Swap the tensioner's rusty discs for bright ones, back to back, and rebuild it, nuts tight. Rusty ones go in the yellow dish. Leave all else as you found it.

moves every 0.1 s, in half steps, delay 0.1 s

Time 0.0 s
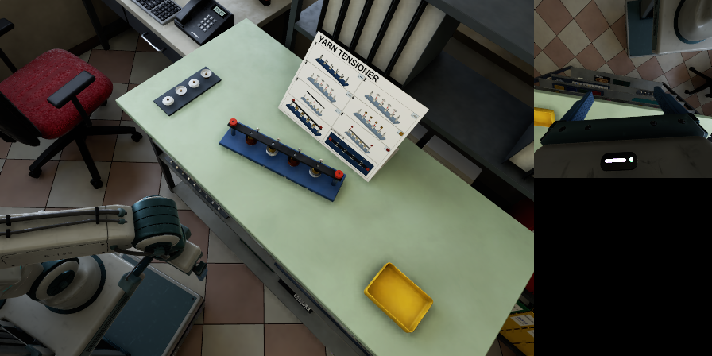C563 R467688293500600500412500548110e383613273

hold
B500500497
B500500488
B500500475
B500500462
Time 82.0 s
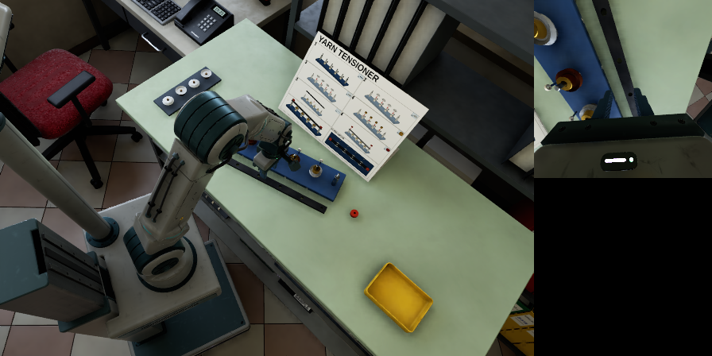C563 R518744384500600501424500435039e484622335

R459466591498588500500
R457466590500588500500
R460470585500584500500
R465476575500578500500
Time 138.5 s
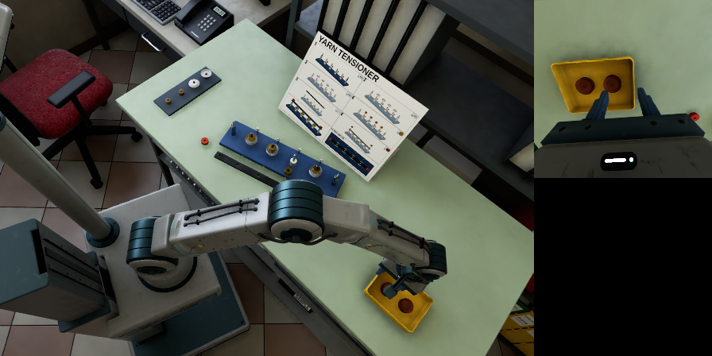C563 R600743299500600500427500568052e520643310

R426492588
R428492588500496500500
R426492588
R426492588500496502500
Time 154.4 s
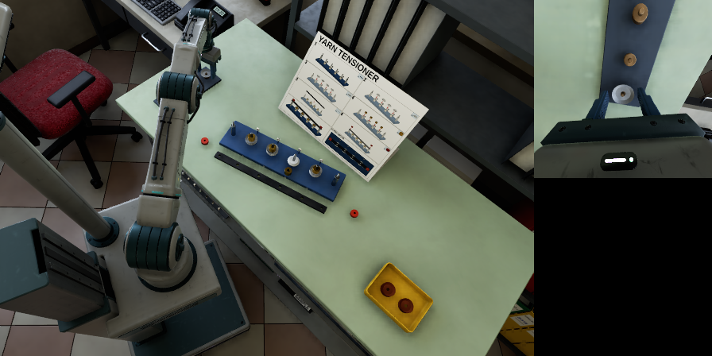C563 R463752485500600500412500547052e457679398

R500498500500500498483
hold
R500500500500500500500
hold
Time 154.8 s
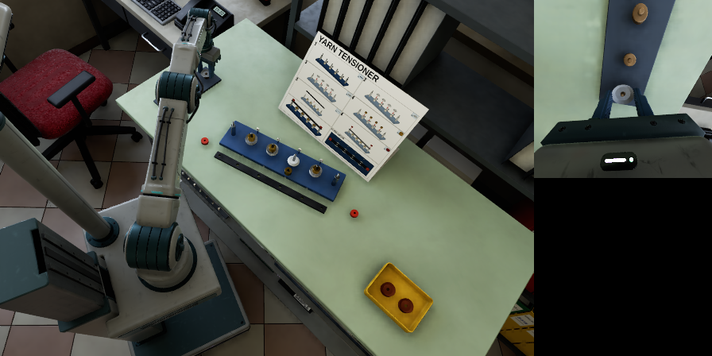C563 R463752485500600500412500547038e457679398

hold
R500500500500500500496
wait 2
R500484500
R502470498
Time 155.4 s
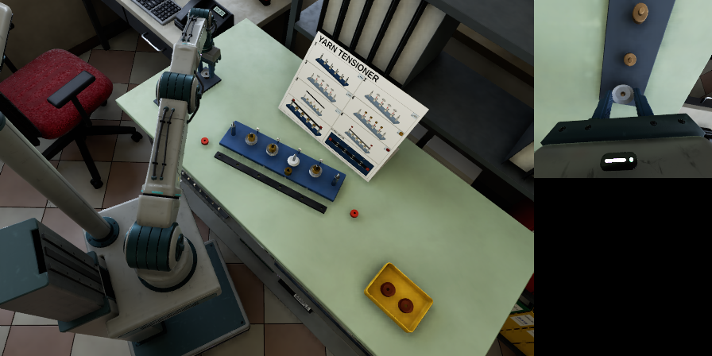C563 R463752485500600500412500547038e457679398

R511456487
R525454470
R543462450
R559478429
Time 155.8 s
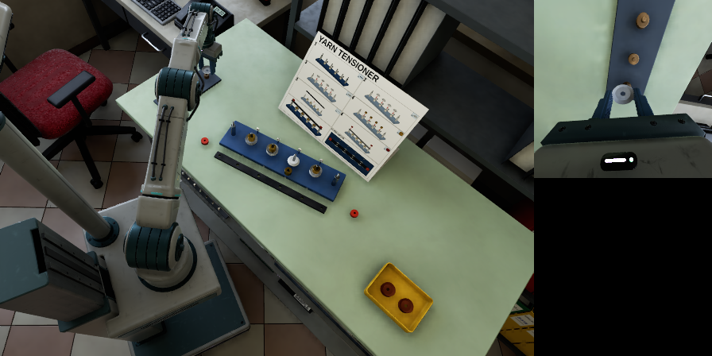C563 R467744481500600500412500547038e460666393

R568486420
R570486418e527424446
R570486418e525434448
R568486416
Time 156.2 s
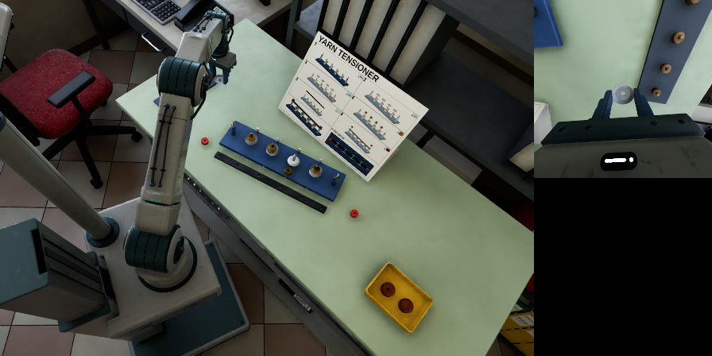C563 R481741464500600501412500547038e466649382

R570486416
R570488418
R570488418
R570486418
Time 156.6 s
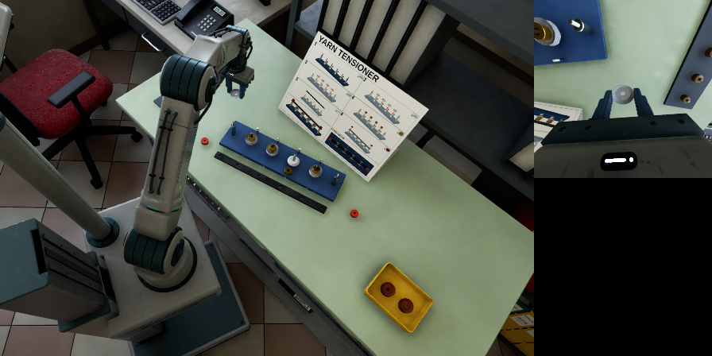C563 R495738446500600500412500547038e472638370

R570486418
R570488418
R570488418
R570486418
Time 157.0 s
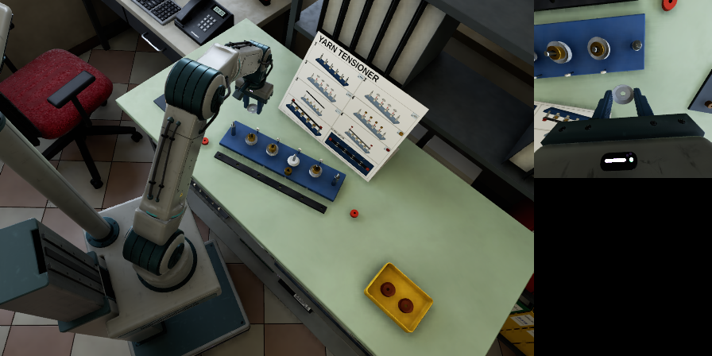C563 R510736429500600500412500547038e477632359

R570488418
R570488418
R570488418
R568488418
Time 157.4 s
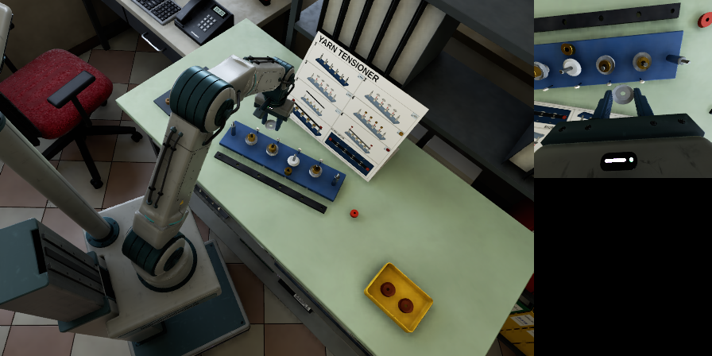C563 R525733411500600500412500547038e482627350

R566488422
R561492427
R547510444
R531530465
